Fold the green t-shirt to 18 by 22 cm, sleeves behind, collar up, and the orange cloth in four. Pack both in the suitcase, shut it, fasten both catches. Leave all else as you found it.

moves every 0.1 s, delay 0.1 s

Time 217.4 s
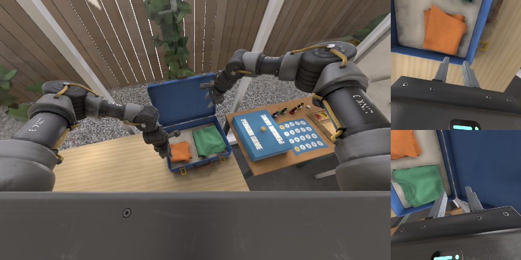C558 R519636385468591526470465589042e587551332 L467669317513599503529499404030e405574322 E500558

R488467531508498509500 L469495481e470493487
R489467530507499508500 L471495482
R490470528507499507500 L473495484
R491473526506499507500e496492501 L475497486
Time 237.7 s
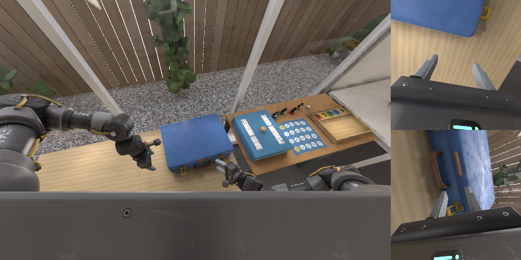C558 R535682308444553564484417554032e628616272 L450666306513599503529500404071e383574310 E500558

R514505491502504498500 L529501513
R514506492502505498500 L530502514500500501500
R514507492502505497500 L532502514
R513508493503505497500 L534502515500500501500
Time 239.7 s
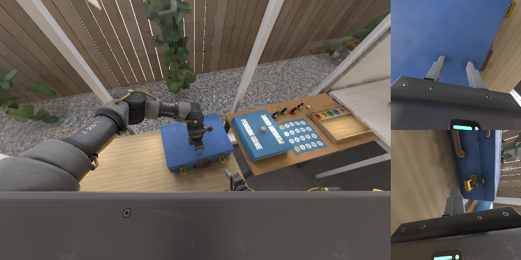C558 R549698303467550580486414548000e620627256 L507679331506600501529499404050e448582326 E500558

hold
L499500500
hold
R500503504501501500500
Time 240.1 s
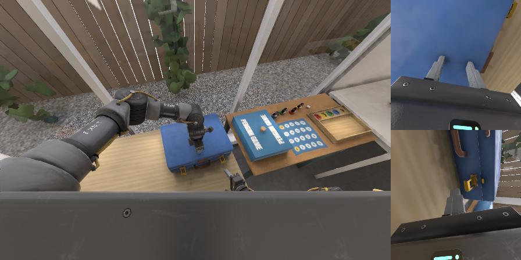C558 R549698303467550580486414548000e620627256 L507680331506600501529500404050e449583325 E500558

R499508511 L500501500
R497510518500501499500 L500503500
R495509521500501499500 L500504500
R493506521 L500504500
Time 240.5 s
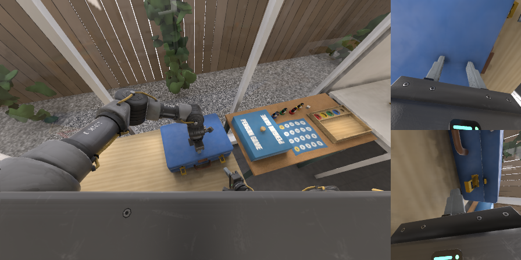C558 R548701308468550580486413548000e618628257 L507681331506600501529500404050e449583325 E500558

R494504519 L500503500
R496500515
R498496508
R499491502
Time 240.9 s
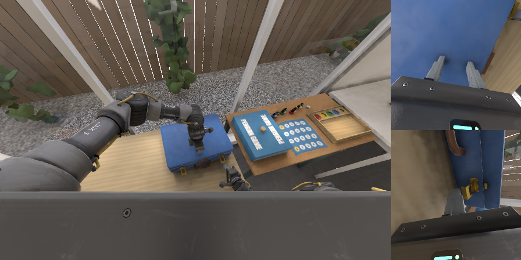C558 R546702315468550581486413548000e616628261 L507682332506600502529500404050e450584325 E500558

R500489499
R500488500e505496504
R500488502501500501500e504497504
R499488503502500501500e503498503
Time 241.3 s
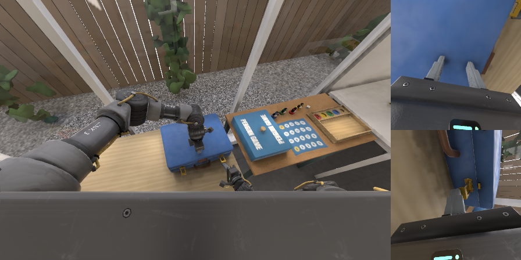C558 R546698315469550581486414548000e617627262 L507681332506600502529500404050e450584325 E500558

R499489503503500501500
R499490503503500501500
R499491504504500501500
R499491504504500501500
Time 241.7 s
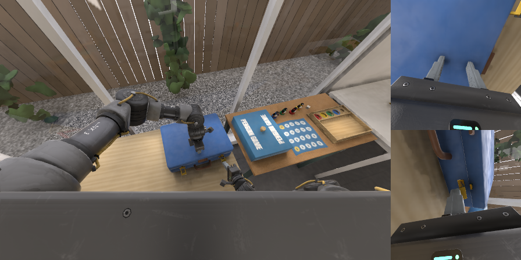C558 R546693316468547582487412545000e618626262 L507681332506600502529500404050e450584325 E500558

R499492505504500501500
R498492505504500501500
R498492506506500502500
R498491507507500502500
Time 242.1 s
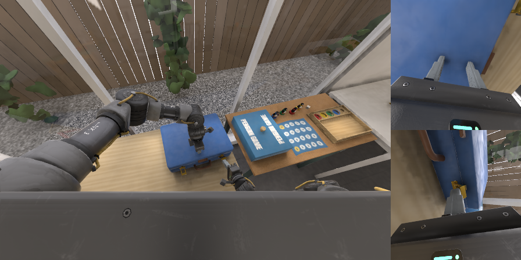C558 R545690317467542585488409540000e618627262 L507681331506600502529500404050e450584325 E500558

R498491507506500502500
R498492507504500501500
R498494506
R499497505501500500500
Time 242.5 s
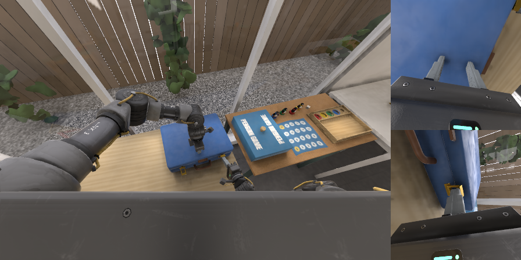C558 R545687320466535587490406534000e617627262 L507681332506600502529500404050e450584325 E500558

R499498504
R499499504
hold
R499499504
R499499505
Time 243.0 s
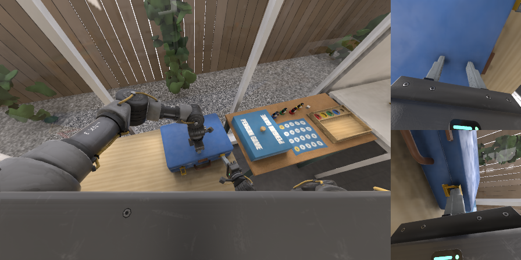C558 R544686321466535588490406533000e617627263 L507681332506600502529500404050e449584325 E500558

hold
hold
R499500504
hold
hold
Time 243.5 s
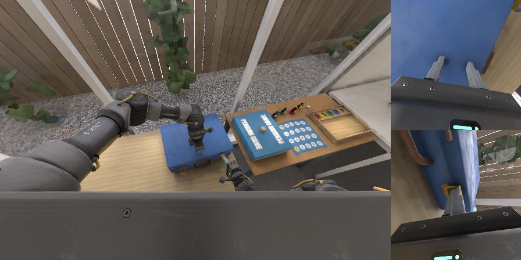C558 R544686321466535588490406533000e617627263 L507681332506600502529500404050e449584326 E500558

R499500504 L500503500
R499500505 L500504500
hold
R498500506
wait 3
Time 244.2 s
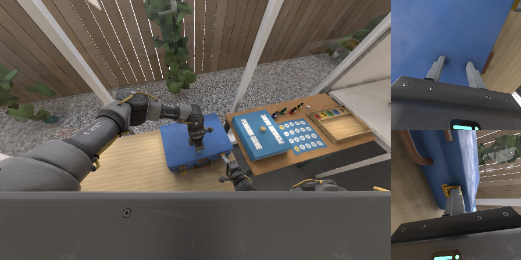C558 R544686322467534588490406533000e616627263 L507681332506600502529500404049e449584326 E500558

R500500497
R502500489
R503501481499500500500
R504501477e506501481
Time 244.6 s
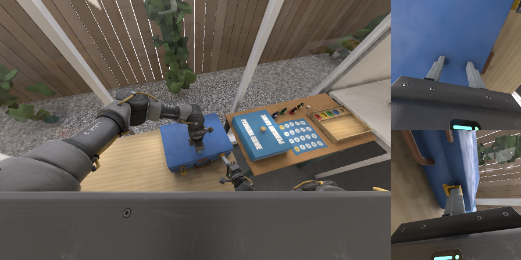C558 R545686319467534588490406533000e617627262 L507681331506600502529500404049e450584325 E500558

R502501476498499500500e506501481
R499502476498499500500
R490504474497498500500
R482506473496498500500e492508478
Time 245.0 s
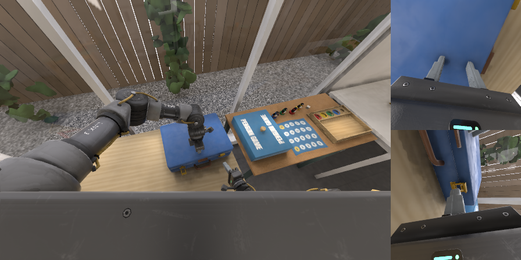C558 R545687310466537587490407535000e619628255 L507681332506600502529500404049e450584326 E500558

R475506475496498500500
R472506479497498500500
R469506483497498499500
R467507486
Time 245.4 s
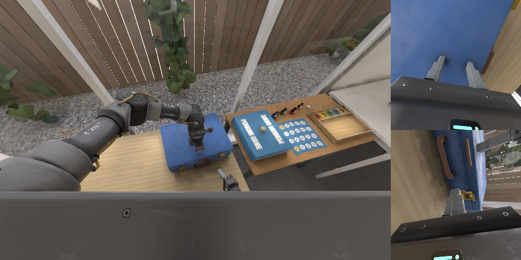C558 R536689301464541584489409539000e615631249 L507681332506600502529500404049e450584326 E500558

R466506487497499500500
R465506487
R464506487497499500500
R463506488e469512495
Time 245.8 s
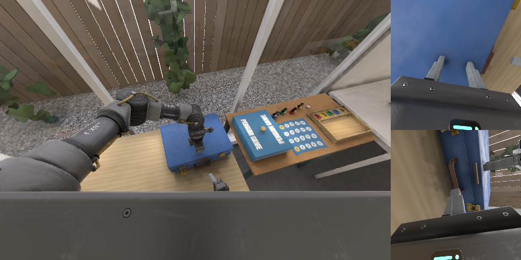C558 R523691295463543582488410542000e605636245 L507681332506600502529500404049e450584325 E500558

R464506489497499500500
R465506490497499500500
R466506491
R468506492498499499500
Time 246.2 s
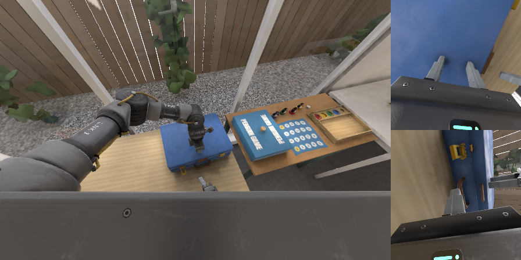C558 R507694290462546580487412545000e590641241 L507681332506600502529500404049e450584325 E500558

R470506493
R472506493498500500500
R474505494498500500500
R476505495e476502498
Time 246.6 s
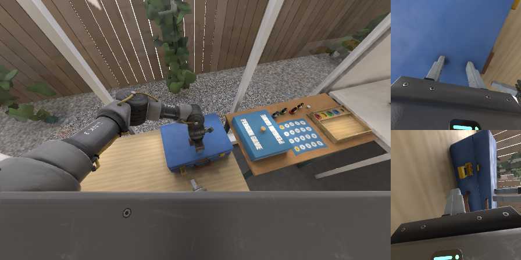C558 R498696288462548579486412546000e582643239 L507681332506600502529500404049e450584325 E500558

R479504495498500499500
R483504496
R489502497
hold
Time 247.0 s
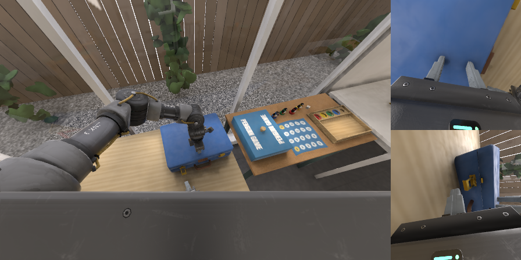C558 R490698286462550578486413548000e574643238 L507681332506600502529500404049e450584325 E500558

hold
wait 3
R500501501
hold
hold
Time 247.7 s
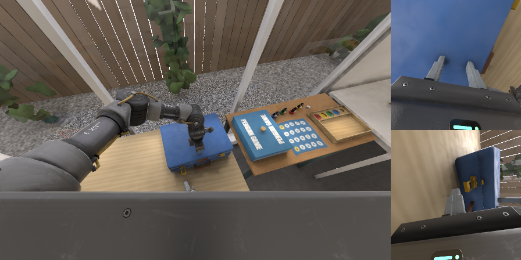C558 R489698286462550578486414548000e573643238 L507681332506600502529500404049e450584325 E500558

R500500501
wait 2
R500505507
R499509514
R497510520
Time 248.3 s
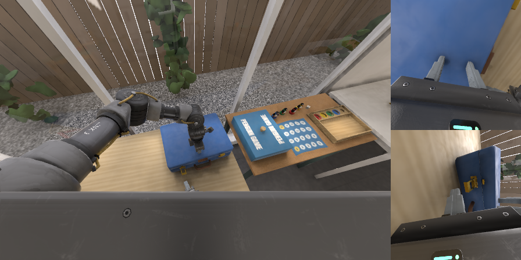C558 R489699287462550578486413548000e573643238 L507681332506600502529500404049e450584326 E500558

R496508521
R495506521
R495503518
R497498511
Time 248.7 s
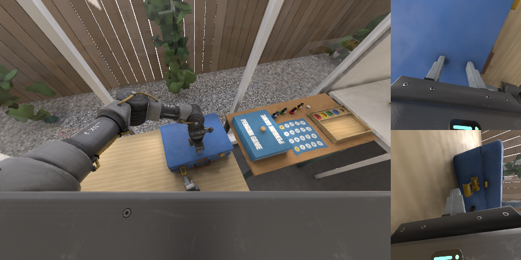C558 R488702295462550578486413548000e571643242 L507681332506600502529500404049e450584325 E500558

R498493505
R500490501
R500489500
R500488501501500501500
